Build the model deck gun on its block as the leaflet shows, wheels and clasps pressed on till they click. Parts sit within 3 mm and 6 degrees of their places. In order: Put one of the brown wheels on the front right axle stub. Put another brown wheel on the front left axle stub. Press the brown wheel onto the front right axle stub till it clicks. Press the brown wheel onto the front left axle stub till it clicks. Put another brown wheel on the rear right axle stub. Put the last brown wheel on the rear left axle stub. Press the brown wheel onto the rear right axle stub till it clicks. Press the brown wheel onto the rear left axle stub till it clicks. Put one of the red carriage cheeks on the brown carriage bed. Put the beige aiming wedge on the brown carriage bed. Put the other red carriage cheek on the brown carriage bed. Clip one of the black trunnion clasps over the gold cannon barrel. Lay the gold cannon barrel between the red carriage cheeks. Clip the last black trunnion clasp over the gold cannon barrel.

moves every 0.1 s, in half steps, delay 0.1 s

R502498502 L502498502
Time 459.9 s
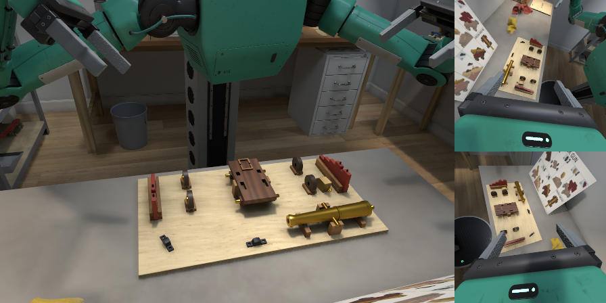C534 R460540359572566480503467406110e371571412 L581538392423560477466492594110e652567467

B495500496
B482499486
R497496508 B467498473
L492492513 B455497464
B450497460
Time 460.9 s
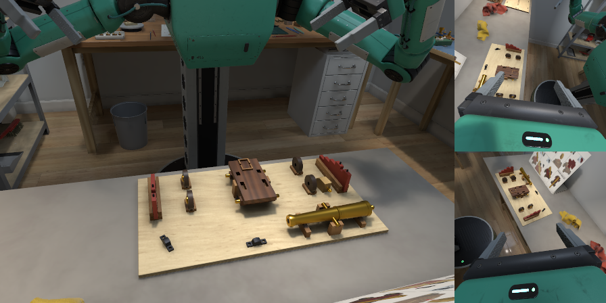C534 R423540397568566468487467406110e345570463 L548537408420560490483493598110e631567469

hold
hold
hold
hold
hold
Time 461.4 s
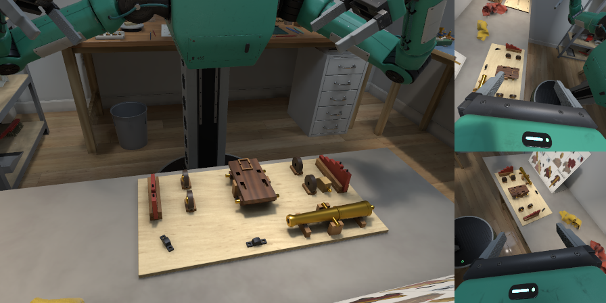C534 R423540396568566468487467406110e345571463 L548538408420560490483492598110e631567469

hold
hold
hold
R508504499500498500460 L502508498500500498460
R519514493502496502460 L505522493501500496460
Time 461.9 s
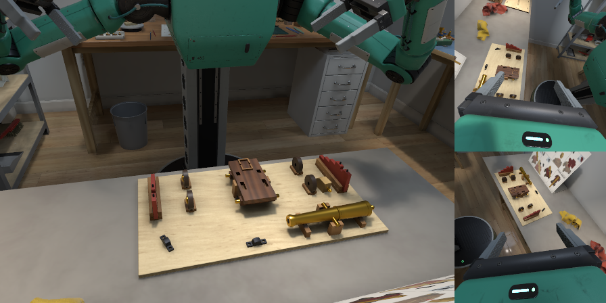C534 R424541395568566468488468406102e345571463 L548538407421560491482492598107e631567469

R531526485506496503460 L506538485499498496460
R544538478508494503472 L510554477499498494468
R555548472508490503500 L511568471500498490500
R561552469507488505500 L511578467498498488500
R564554467509488505500 L511580467498496488500
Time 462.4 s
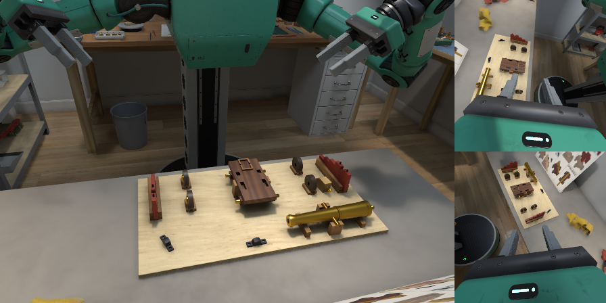C534 R436552388567571478496474403052e342557459 L550555400426566489481494598053e630571471

R563554469510488504500 L513578468498496488500
R559552471510490504500e513312455 L513578468500498488500
R558552468507490505500e540310439 L513578468500498488500
R562556467507488505500e565350417 L511578467498496488500
R564556465510488504500e578402405 L511580467498496488500
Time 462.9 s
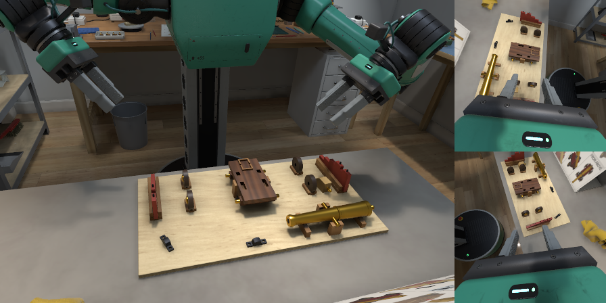C534 R453568378565576493508483402052e349512444 L553577390434574487477497597053e627577471

R566556466510490504500e582442401 L511572469498498490500
R566556466510490504500 L508562475500498490500
R566556468510488504500 L507544483499498492500
R566556468510488504500 L506528489499498496500
R561550471508490503500 L503514494
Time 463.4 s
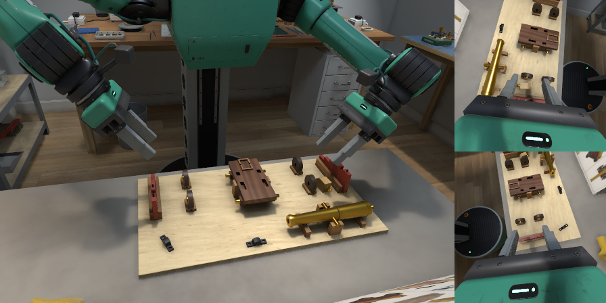C534 R471584368562578508519494402052e371504418 L556593383440579485476499597053e625580470

R552542476506492503500
R539530482504492503500
R526518490504496501500
R513508496502498500500
hold
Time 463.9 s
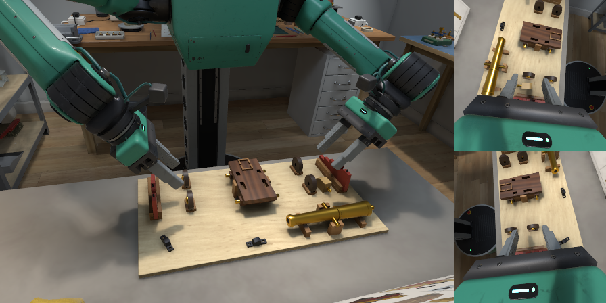C534 R480592363559579515525500403052e383507408 L556593383440579485475500597053e625580470

hold
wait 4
R500496502 L499496504
hold
R499496504
hold
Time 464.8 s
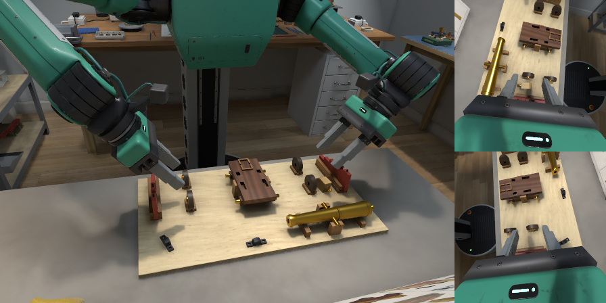C534 R480591363559579515525499403052e383506408 L556593383440579485475500597053e625580471

hold
R500510502 L502510502
R500524500500502500500e514502490 L502524502
R502540500e523506483 L498542500
R504550501 L494554499498502500500
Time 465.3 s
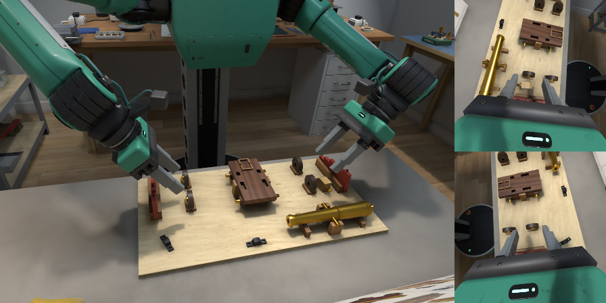C534 R480597363559579514524499403052e385507407 L556598383440579485475500597053e624582472

R510550502500502500500 L488554498
R516542504 L484544498
R517532507 L482532499
R515520506 L486522498
R511512506 L490514498
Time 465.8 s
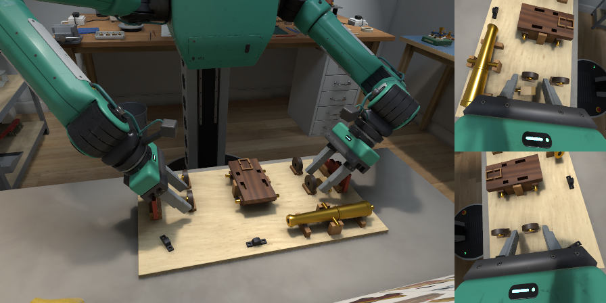C534 R484608363559579514523500403052e390511402 L552610382440579485476500597053e621587472

R506506503 L494506501
R502500502
hold
R500498502500500500460 L500498502500500500460
R500498502500500500460 L500498502500500500460
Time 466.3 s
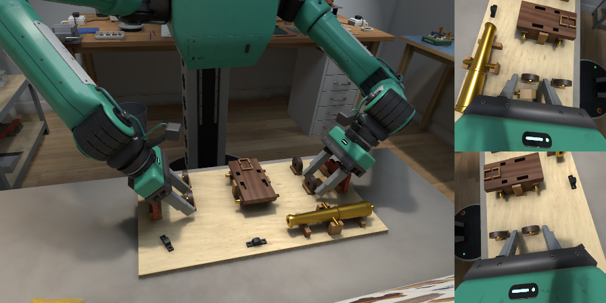C534 R484609364559579514523499403042e392511402 L551611382440579485476500597053e621587472

R500498502500500502460 L500498502500500500460
R502498502500500502490
R502498502500500500490
R500498502500500500490
L500498502500500500460
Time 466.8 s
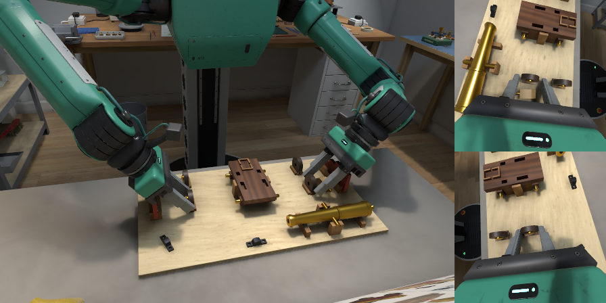C534 R484609364559580514523500403036e392510402 L551611382440579485476500597037e621587472

L502498502500500500490
L502498502500500500490
L500498502500500500490
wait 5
R500494502 L502494502
R502488502 L500488500
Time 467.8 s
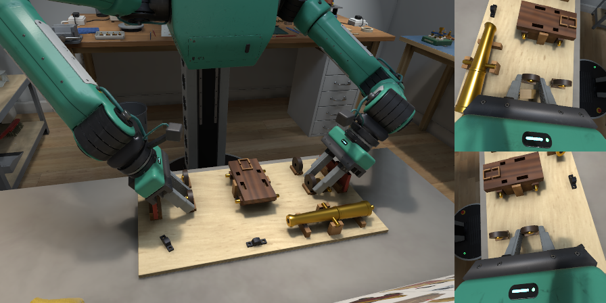C534 R484609364559580514523500403036e392510402 L551611382440579485476500597037e621587472

R506476501 L496476499
R512466500 L490466496
R524458500 L479460489
R539458498 L469460479
R551474496 L458474473
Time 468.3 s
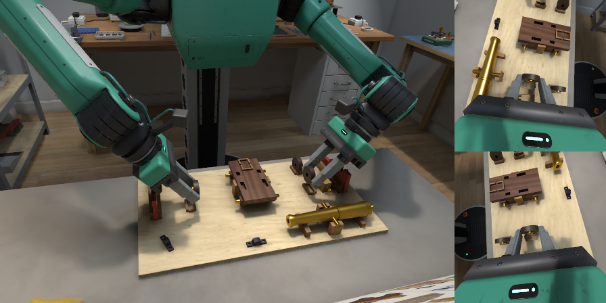C534 R490600363559580514523500403036e395505402 L546602379440579486476500597037e619584466

R557494495 L452492470
R555518496 L454518471
R547534499e554516476 L459534475
R530528501498500498500e545508483 L470538483
R512512502 L483530491
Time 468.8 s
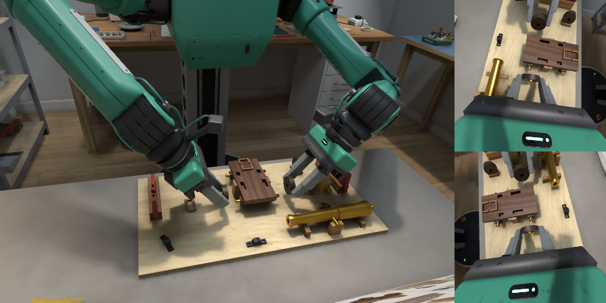C534 R503604362559580514523500403036e408506397 L535608371440579486476499597037e610585459

L492514499
L498504502
hold
hold
R498492502
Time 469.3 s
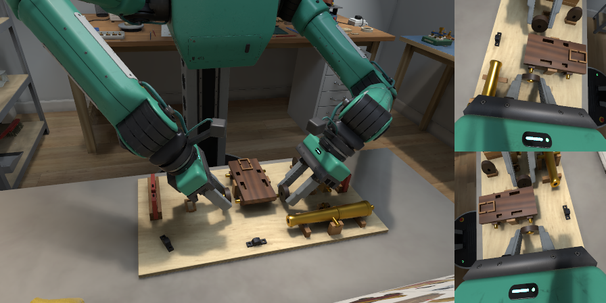C534 R503605362559579514523499403036e409506397 L534610370440579485476500597037e609586459

R493482503
R487470504
R481462505
R470456513
R458452524
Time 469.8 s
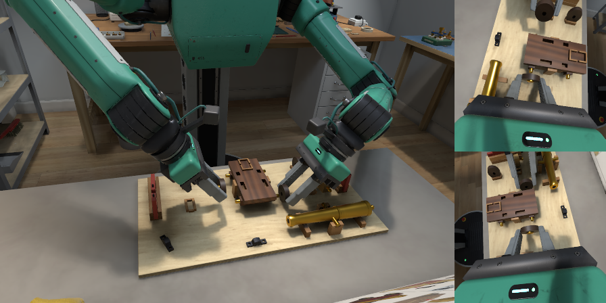C534 R498597363559579513523499403036e403500400 L534610370440579486476500597037e609586459

R446454536
R436458547
R429462556
R423464563
R421464565502500502500
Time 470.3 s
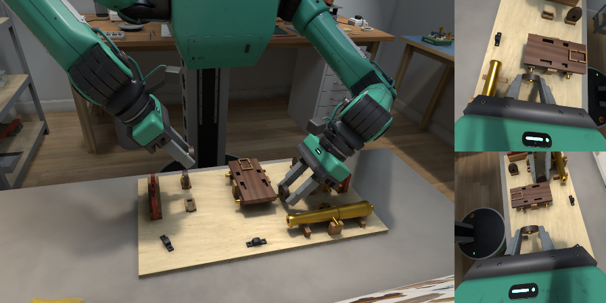C534 R480586376560579513523499403036e384492414 L534610370440579486476500597037e609586459

R421464563
R421466563e429486576
R421466563e431492580
R431468556e437498577
R442474548e449504567
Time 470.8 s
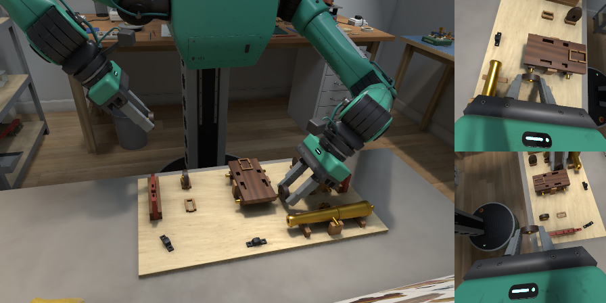C534 R459577392560579513523499403036e363489437 L534610371440579485476500597037e609586458

R458482536e466504547
R474488524
R488492510
hold
R500498502
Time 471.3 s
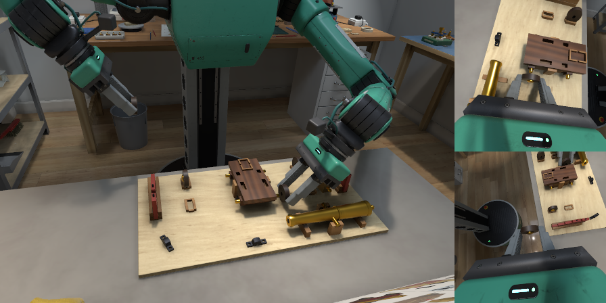C534 R452575397559580514523500403036e357490445 L534610370440579485476500597037e609586458

hold
hold
R500498502
R494496499500502500500
R489494494500504500500
R481492489500506500500e486514510
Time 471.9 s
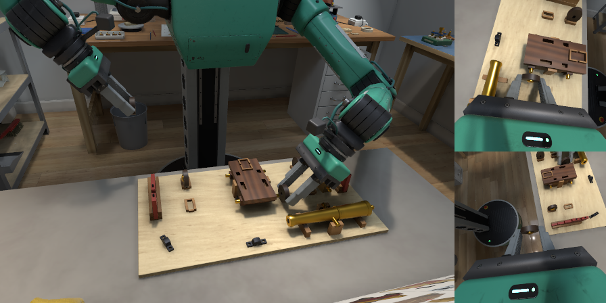C534 R451574397559579513522500402036e357490446 L534610370440579486476500597037e609586458

R476492486500508500500e482522513
R470492483500510500500e479524515
R465494480500512500500e475530518
R459496475500514502500e471542520
R460500473500514502500e469556517
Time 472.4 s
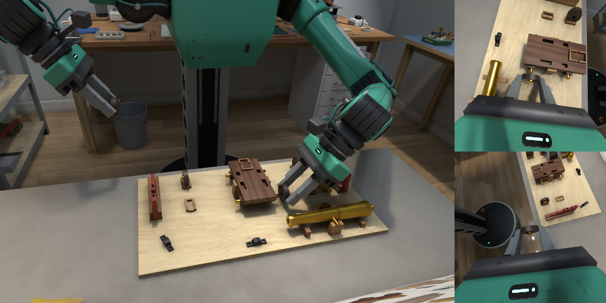C534 R441573391561579507512500401036e349499452 L534610371440579485476500597037e609586458

R465504478500512500500e470568513
R474506482500508500500e473576506
R484506485500506502500e476588500
R490506488500506502500e480594499
R493506491498504500500e486598498 Le494506499
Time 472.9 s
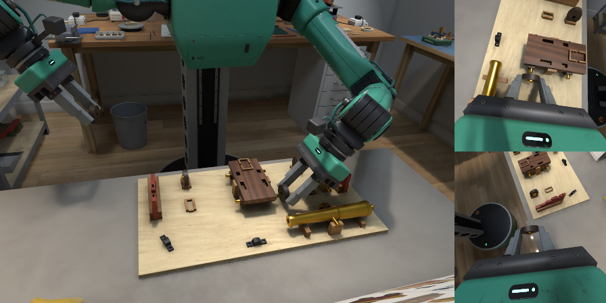C534 R435575385561579502504500400036e342521454 L534610370440579485476500597037e609586459

R497506493498502500500e493594495
R499506496500502500500e499578496
R499506496e501554494 Le497496495
R501506496500502500500
R505508491e504536486
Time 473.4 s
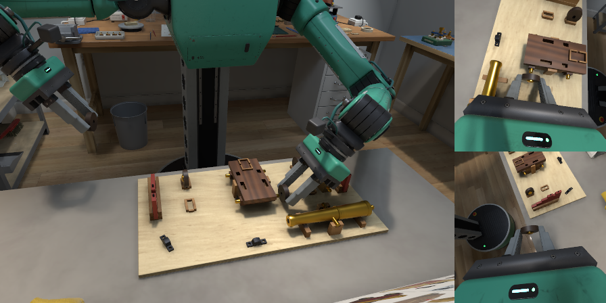C534 R435577382561579501502500400036e341537453 L534610370440579486476500597037e608586459

R508512487e509540479
R515512484e512542476
R521514483e517540468
R529514482500498502500e520538463
R538512480498496500500e527542456
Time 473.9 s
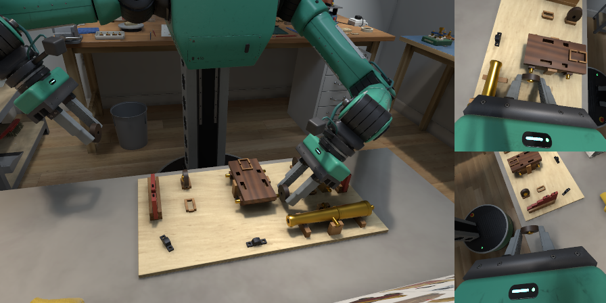C534 R439581377561579501502500400036e345547446 L534610370440579485476500597037e608587459

R548510477498494500500e532538448
R554508478500492500500e539536441
R560502477500492500500e544532438
R566498478500492500500e546524438
R568494480498490500500e550516437
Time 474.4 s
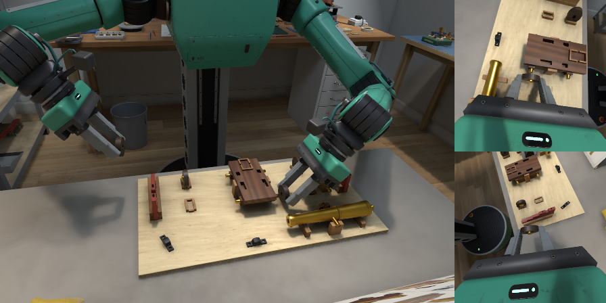C534 R455583370561579506510500400036e355555431 L534610370440579485476500597037e608587459

R570490482498490500500e552512439
R567488484500490500500e551508443
R563484485500490500500e551502447
R558482489498492500500e546500454
R550482492498494500500e540498462
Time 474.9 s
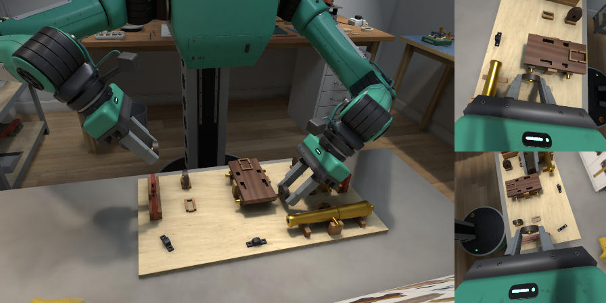C534 R472580365560580511519499402036e369556417 L534610370440579485476500597037e608586459

R543484495500494500500e535494467
R535484495500496500500e531494472
R525488498500496500500e523500481
R514492500e516502488
Re507500495
